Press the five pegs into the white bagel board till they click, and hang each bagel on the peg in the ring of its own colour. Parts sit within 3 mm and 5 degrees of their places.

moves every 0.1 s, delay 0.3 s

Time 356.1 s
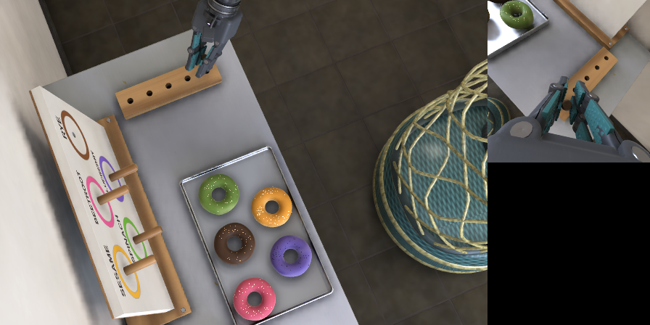C575 R479836391467583455419499559014e542691472

R498477493505487514500e510496513
R497477490505488514500e508496510
R497478488505488514500e506497508
R497477486506488514500e505497506
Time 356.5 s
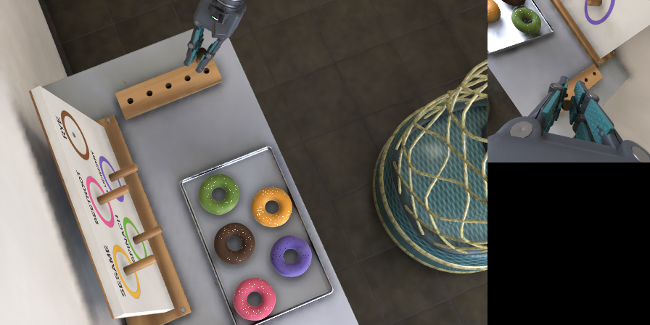C575 R479824389459580455413480544014e547685475

R496479486506488514500e504498504
R495481485505487514500
R494483483505487514500
R493483482505488514500
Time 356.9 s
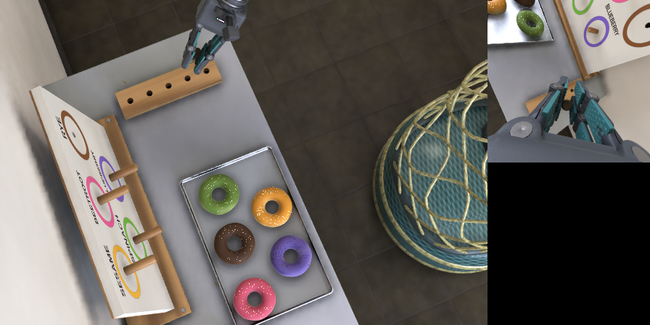C575 R478814384451574454413458526014e550683478

R492484481505488514500
R492485481505488514500
R491487480505488514500
R490489480505487514500
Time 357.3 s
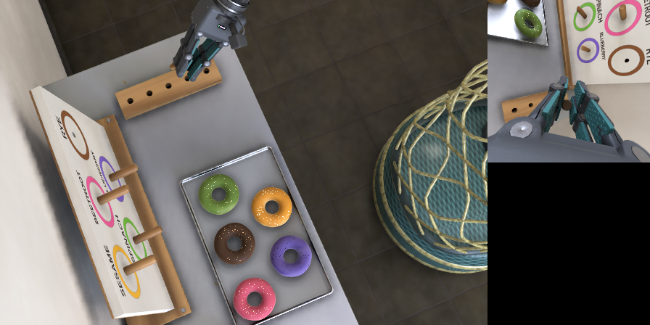C575 R474807377445567450421440506014e550683478

R488489480505487514500
R487490481505488514500
R487492480505488514500
R486493480505488514500
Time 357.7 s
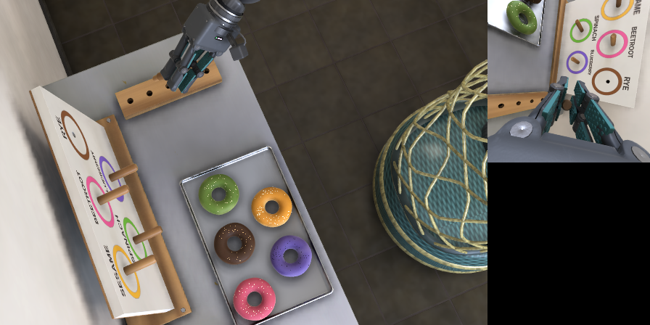C575 R470801368442560445436425486014e548684476

R485495481505487514500e490519500
R484496482505487514500e490522502
R483497484505488514500e490523501
R482498484505488515500e490525502
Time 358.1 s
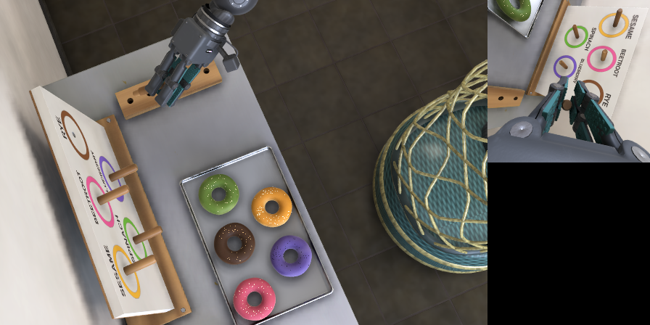C575 R465798361441554440453416471014e545688473

R482499484505488514500e490528503
R482500485505488514500e491531505
R483501488504489512500e492531505
R484502491503491510500e493530505
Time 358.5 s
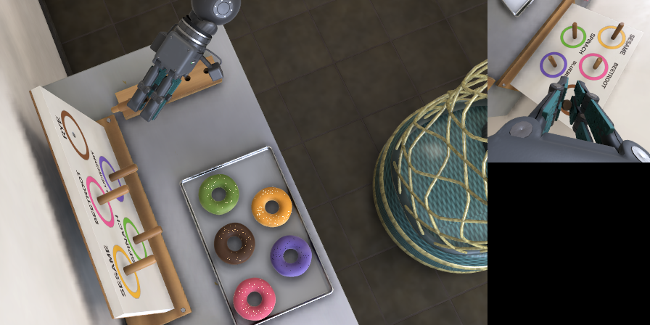C575 R457797353442546433479412458014e540697473

R486502493502494507500e494525503
R487502493501497504500e495519500
R488501494
R490501495
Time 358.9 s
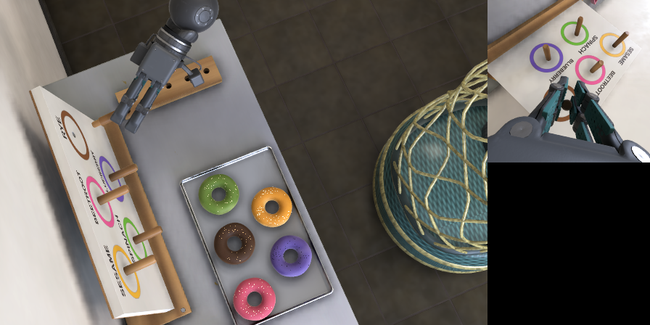C575 R448797347446541426504414449014e537709475

R495501497500500500500
R498500499
hold
hold
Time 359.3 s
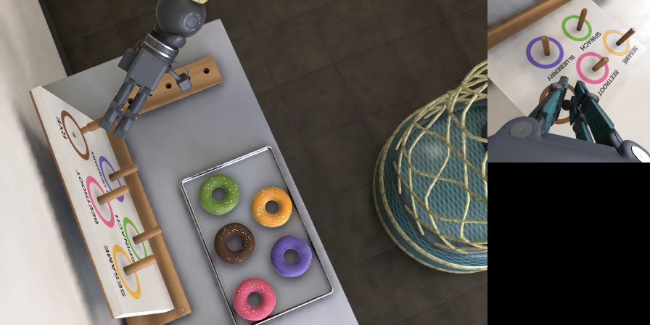C575 R444798345446540426506414449014e535715474

R501500499
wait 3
R496500497
R491500495
R490501494
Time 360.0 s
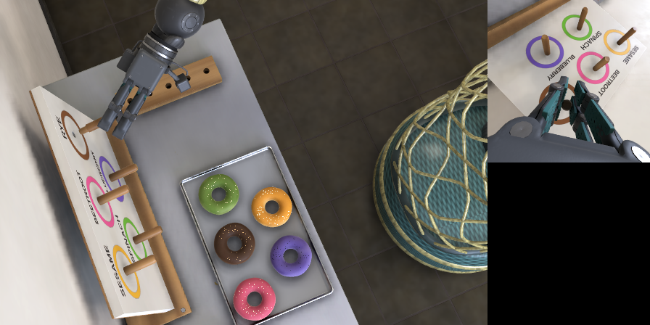C575 R443798345446540426506414449014e535716473

R491502495
R491501495500500500500
R491501495
R489501494
